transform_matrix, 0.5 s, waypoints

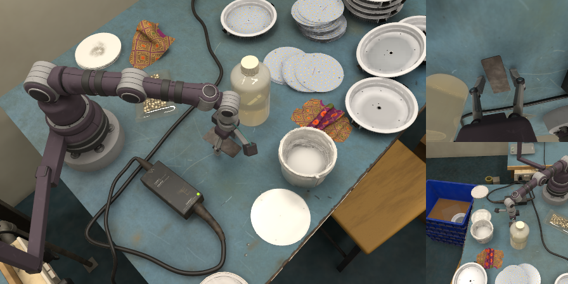R 351 -28 780, -12 11 -99, -65 -76 0, 50. Camera 413 -484 1565, -10 50 -86, 99 1 -11
matrix: 0.753 -0.647 -0.118 0.351 -0.638 -0.762 0.107 -0.028 -0.159 -0.005 -0.987 0.780; gripper: 0.050

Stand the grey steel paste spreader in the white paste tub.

matrix: 0.753 -0.647 -0.117 0.352 -0.638 -0.762 0.106 -0.028 -0.158 -0.005 -0.987 0.776; gripper: 0.026
